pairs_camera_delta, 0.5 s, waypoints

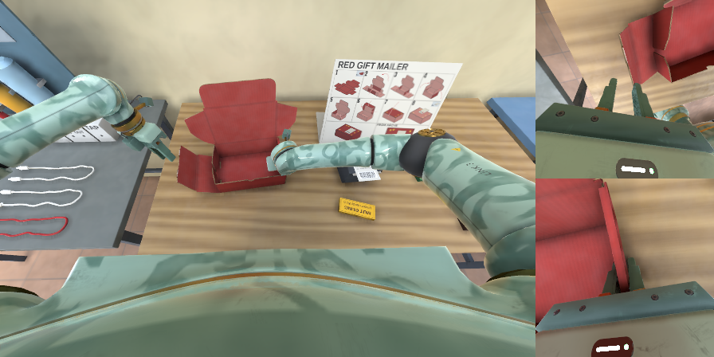R 53 -56 689, 0 -1 100, 99 -16 0, 13. L -317 -71 559, 21 51 83, 91 21 -36, 28. Base. Camera 609, 0 -47 -88

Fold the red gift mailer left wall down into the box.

R: position x=+1 y=+1 z=+3 rotation rx=+0.5 ry=+0.5 rz=-0.3 grip=-3 | L: position x=-12 y=+36 z=+61 rotation rx=-3.0 ry=+0.2 rz=-28.6
